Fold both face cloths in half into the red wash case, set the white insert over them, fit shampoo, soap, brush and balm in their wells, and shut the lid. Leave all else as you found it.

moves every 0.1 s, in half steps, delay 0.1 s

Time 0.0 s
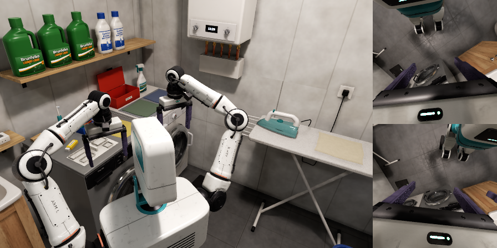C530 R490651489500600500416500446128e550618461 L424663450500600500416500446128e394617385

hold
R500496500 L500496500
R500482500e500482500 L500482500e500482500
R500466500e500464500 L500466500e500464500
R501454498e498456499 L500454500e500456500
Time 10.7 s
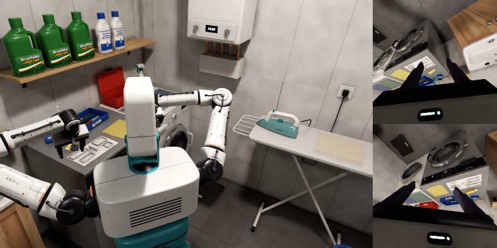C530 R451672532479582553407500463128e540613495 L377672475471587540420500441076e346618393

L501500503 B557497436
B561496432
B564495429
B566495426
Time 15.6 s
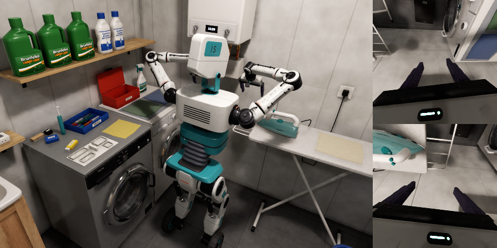C530 R618672659530582549415500552128e641612565 L528671684515587548404500529076e443619659

R500500500 B518501577
L497500501 B518501579
B518502581
B519502583
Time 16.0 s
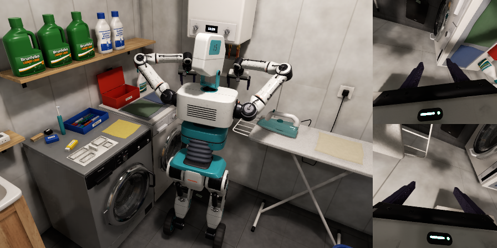C530 R596672685517582554405500531128e641612599 L503671688503587550400500506076e426619644

B519501584
B519501584
L501500498 B519502584
B519502583
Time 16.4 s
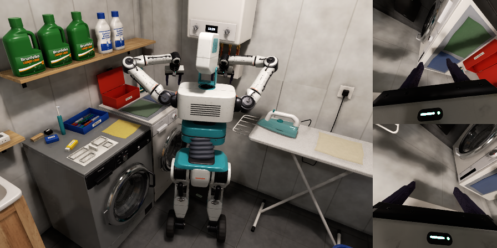C530 R566672706503582557400500506128e631612635 L475671685490587549402500480076e412619623

B519501582
B518501580
B517501579
B517501576
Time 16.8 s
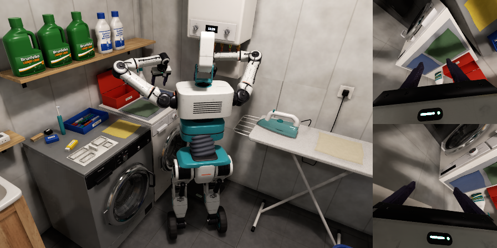C530 R532672719489582556402500480128e613612666 L449672676478587545410500456076e404619600

B517501573
B516501570
B515501566
L500500500 B514501562
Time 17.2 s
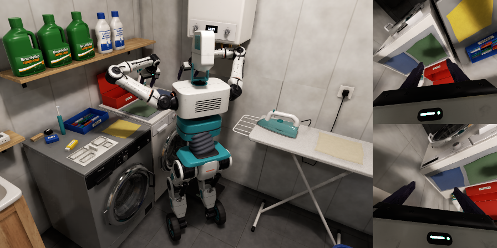C530 R499672723476582552409500459128e590612690 L428672662469587539422500437076e402619578

B513501558
B512501553
B511500548
B510500542
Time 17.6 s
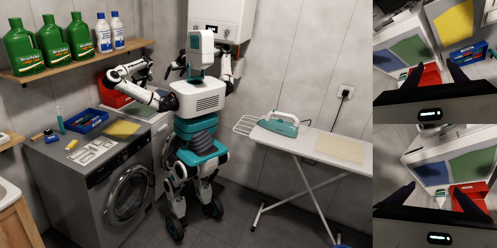C530 R473672721467582547418500443128e569612704 L414672648462587533435500424076e404619561

R502500501 L502500501 B508500537
R502500501 B507500531
B506500525
B504500519
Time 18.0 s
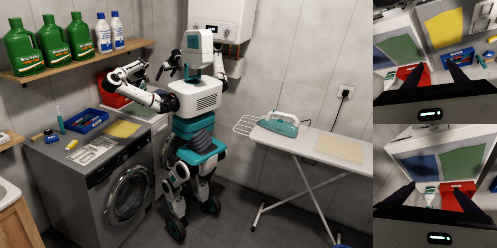C530 R457672717462582543425500434128e554612712 L407672638459587528444500417076e407619550

L499500502 B503500513
R502500501 L501498503 B502500506
R502500501
hold
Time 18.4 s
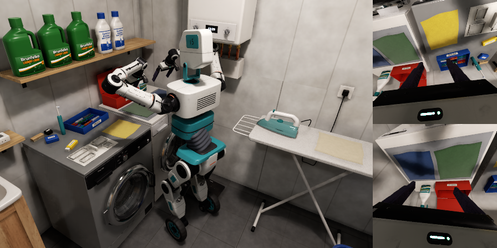C530 R452672715460582541428500431128e549612714 L405672635458587526448500415076e408619547

L501500498
hold
hold
hold
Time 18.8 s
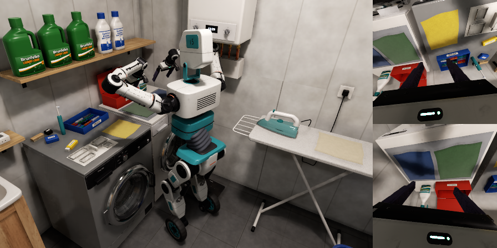C530 R452672715460582541428500431128e549613714 L405672635458587526448500415076e408619547

B500500505
B500500516
B500500524
B500500520
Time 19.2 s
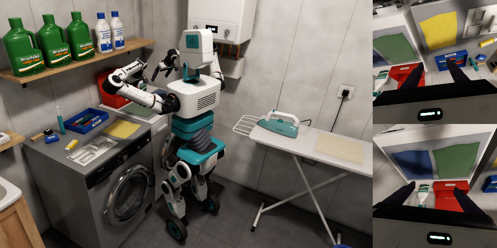C530 R449672713459582540430500428128e547613715 L404671631457587525451500413076e409618544

hold
hold
hold
hold
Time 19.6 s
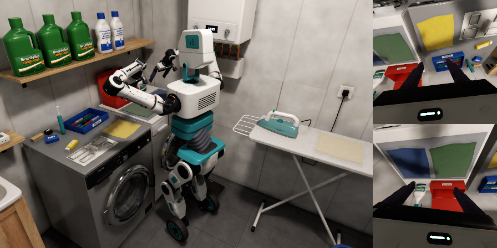C530 R446672711458582539432500427128e542612716 L403671628456587524453500412076e411619540

hold
R505508518498510499460 L509510526503492490500
R509516538498520499460 L519520554507482479500
R511526558496530499460 L527528582508474467500
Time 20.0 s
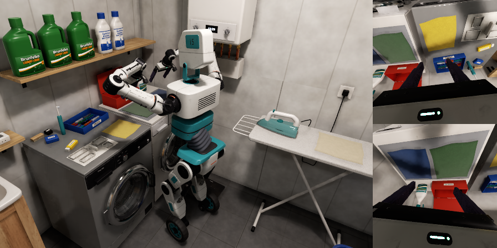C530 R447673714460582540428499430128e543613716 L405673632460588523457504410076e411618543

R514530569496536499500 L534534601510468461500e492482594
R517534572496538501465 L537536610511464457500e492492598
R519534575496540501500 L538536612514464456500e490506593
R519532575496542499500 L538536614514464454500e490518587
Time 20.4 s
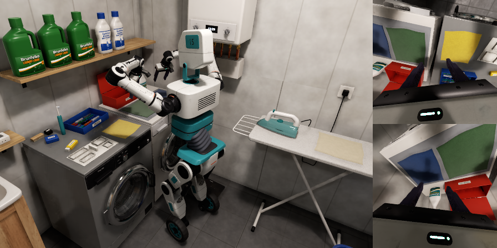C530 R450680729472584546412497452076e541616717 L412680654481596522484519403076e409614563

R517532572496542499500 L538536614514464454500
R517534572496540499500 L537534616514462456500
R519534573496540499500e475516505 L538532619514462456500
R519534573496540499500e474516502 L537532618516464457500
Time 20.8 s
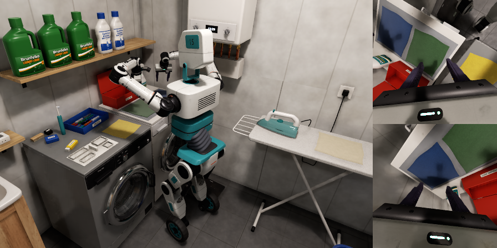C530 R454687745489586549402497482076e536620719 L420688679507595529520527406076e407620583

R517534572496540501500 L535532618516462457500
R516536570496540501500 L535532618516462455500
R518538569496540499500 L535536618516464457500e506560563
R517546566498538499500 L530542612512466460500e514560563
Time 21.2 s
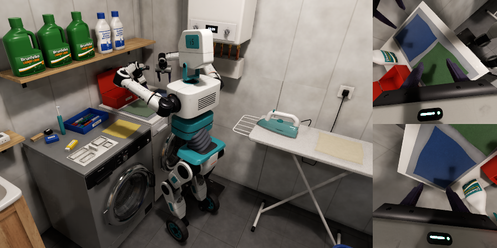C530 R458695761504588547401498514076e530625720 L428695705528586543554523419076e407632599

R515552565498534499500 L529548608511468464500
R512558562498528499500 L526556604512472468500
R511564558498524499500e465564504 L525562602511474472500
R512568556498522499500 L523564595510476474500
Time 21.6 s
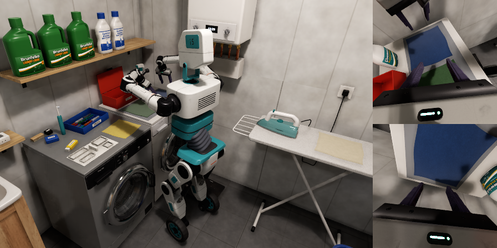C530 R461707775517589542407500538076e520635720 L435707728538574556575511435076e411647614

R511564552500522500500 L521560588510480476500
R508550540500516500500 L513548567508484481500
R504534526500510500500 L509534547505488489500
R502514513 L503516524504492495500
